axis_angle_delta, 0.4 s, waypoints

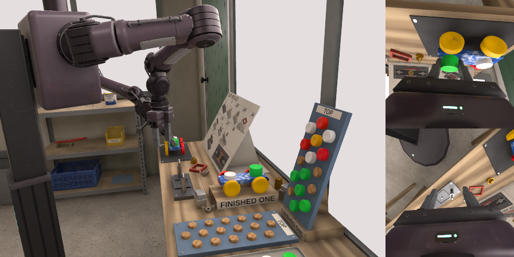R 330 -106 152, 0 0 -100, 88 47 0, 64. L 490 84 67, 50 -28 -82, 48 87 0, 41. Base. Camera -162 -1026 474, 55 80 -26, 82 -58 -5

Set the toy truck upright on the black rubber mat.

right position: 0.0 0.0 0.0
left position: -0.1 0.0 -0.3; rotation: -0.74 -0.66 0.12 0.3; gripper: 3.1
base: 0.0 0.0 0.0
